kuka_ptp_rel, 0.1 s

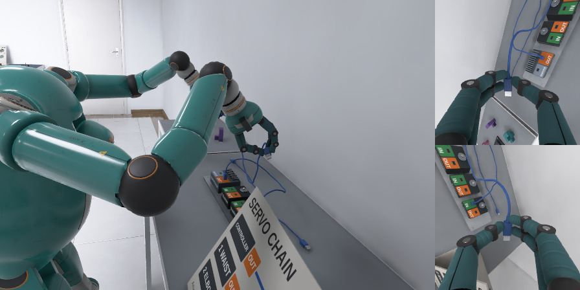R joints 70 58 -33 107 59 -88 65, 577 -209 312, 64 11 -76, 76 -24 61, 7, tips 0 -13 145, 12 10 146, -12 12 147. L joints 71 57 -36 108 58 -89 68, 575 196 304, 64 -9 -76, -76 -24 -61, 7, tips 0 14 145, 12 -8 146, -12 -11 147. Torso joints 486. Base. Camera 238 -882 582, 28 90 -34, 96 -28 5

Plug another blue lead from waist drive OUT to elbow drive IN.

R: PTP_REL {A1 -3.02, A2 0.03, A3 1.38, A4 2.89, A5 -3.61, A6 2.16, A7 5.54}
R: GRIP(0.0)
L: PTP_REL {A1 -2.94, A2 -0.43, A3 0.94, A4 3.23, A5 -4.62, A6 2.01, A7 6.19}
L: GRIP(0.0)
